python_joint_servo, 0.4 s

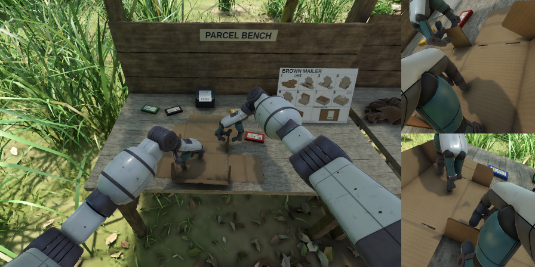R joints 63 15 -44 34 83 -86 -77, 764 -139 44, -26 3 -97, 6 100 1, 17, tips 24 32 133, 26 84 135, 9 54 93. L joints 33 23 -37 92 43 -64 -17, 653 38 23, 1 0 -100, -64 77 0, 45, tips 21 -13 153, 21 -102 154, 9 -54 91. Torso joints 564. Base. Head 0 46. Camera 112 0 766, 70 0 -72, 0 -100 0
right.servo_j([1.107, 0.259, -0.762, 0.602, 1.454, -1.503, -1.342])
right.gripper.move(0.017)
right.move_thumb(0.024, 0.032, 0.133)
right.move_index(0.026, 0.084, 0.135)
right.move_middle(0.009, 0.054, 0.093)
left.servo_j([0.578, 0.400, -0.643, 1.610, 0.751, -1.112, -0.298])
left.gripper.move(0.045)
left.move_thumb(0.021, -0.013, 0.153)
left.move_index(0.021, -0.102, 0.154)
left.move_middle(0.009, -0.054, 0.091)
torso.move(0.564)
base.move(0.000, 0.000, 0.000)
head.move(0.000, 0.799)

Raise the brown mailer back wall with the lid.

right.servo_j([1.111, 0.260, -0.761, 0.608, 1.453, -1.505, -1.336])
right.move_thumb(0.024, 0.033, 0.133)
right.move_index(0.025, 0.083, 0.135)
left.servo_j([0.566, 0.400, -0.641, 1.594, 0.755, -1.077, -0.320])
left.gripper.move(0.047)
left.move_thumb(0.021, -0.012, 0.154)
left.move_index(0.021, -0.105, 0.154)
torso.move(0.562)
head.move(-0.002, 0.799)
